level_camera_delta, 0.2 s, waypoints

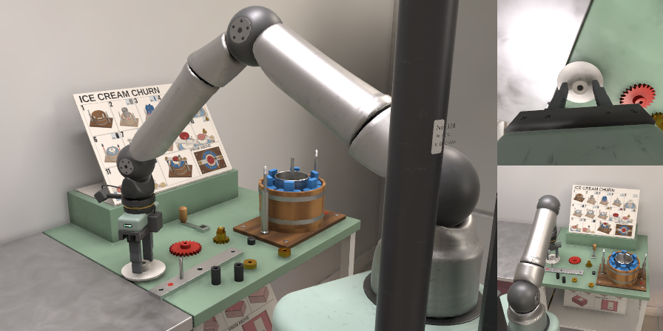R -232 484 958, 0 100 0, 20 0 98, 47. Base. Camera 512, 0 27 96, 100 1 0

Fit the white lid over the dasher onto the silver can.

R500503500500500500500
